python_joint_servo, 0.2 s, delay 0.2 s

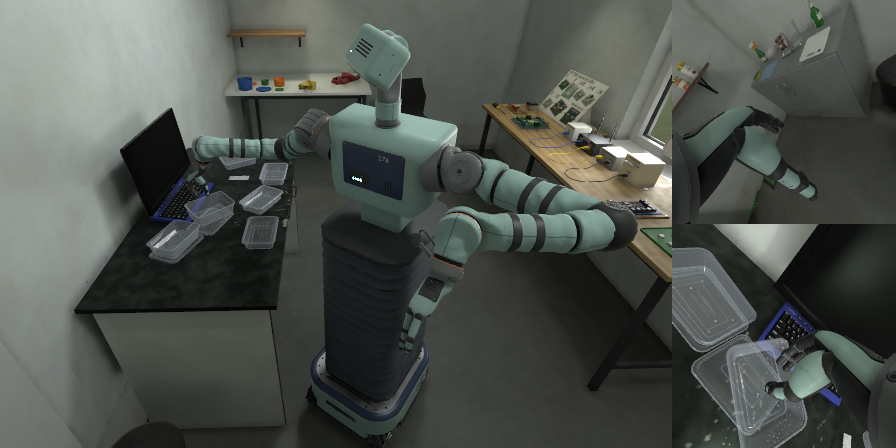R joints -27 47 50 90 76 -96 55, 152 -707 127, -11 23 -97, 41 -87 -26, 26, tips 13 20 104, 18 59 105, 3 59 105. L joints 38 90 -26 133 89 -84 83, 417 299 304, 0 0 -100, -100 0 0, 81, tips 13 10 103, 18 -89 104, 3 -90 105. Torso joints 280. Base. Camera 895 449 881, -67 -47 -57, -58 82 0
right.servo_j([-0.477, 0.828, 0.868, 1.572, 1.318, -1.676, 0.960])
right.gripper.move(0.026)
right.move_thumb(0.013, 0.020, 0.104)
right.move_index(0.018, 0.059, 0.105)
right.move_middle(0.003, 0.059, 0.105)
left.servo_j([0.662, 1.578, -0.454, 2.330, 1.553, -1.463, 1.452])
left.gripper.move(0.081)
left.move_thumb(0.013, 0.010, 0.103)
left.move_index(0.018, -0.089, 0.104)
left.move_middle(0.003, -0.090, 0.105)
torso.move(0.280)
base.move(0.000, 0.000, 0.000)

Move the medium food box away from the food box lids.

right.servo_j([-0.480, 0.829, 0.865, 1.586, 1.319, -1.684, 0.975])
right.move_thumb(0.013, 0.020, 0.105)
right.move_index(0.018, 0.059, 0.106)
left.servo_j([0.655, 1.578, -0.452, 2.318, 1.551, -1.452, 1.436])
left.move_middle(0.003, -0.089, 0.105)
base.move(-0.035, -0.034, 0.117)
